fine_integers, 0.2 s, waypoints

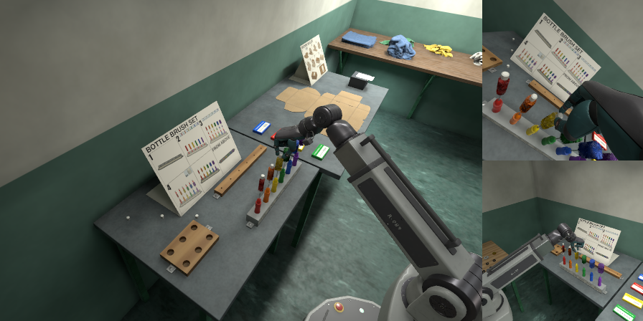R 633 -146 238, 0 0 -100, 100 2 0, 0, tips 16 39 121, 16 65 122, 7 33 70, -7 29 64, -17 31 56. Base. Camera 353 583 874, 39 -64 -66, -82 -57 6
63294,-14582,23790,-21939,-22468,78,0,1557,3910,12136,1569,6521,12237,665,3267,7024,-740,2891,6425,-1696,3119,5632,0,0,0

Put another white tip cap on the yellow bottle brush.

63292,-14583,23789,-21938,-22466,77,322,1557,3110,12136,1569,7118,12237,665,3367,7324,-741,2891,6725,-1661,3122,5661,-8,12,1
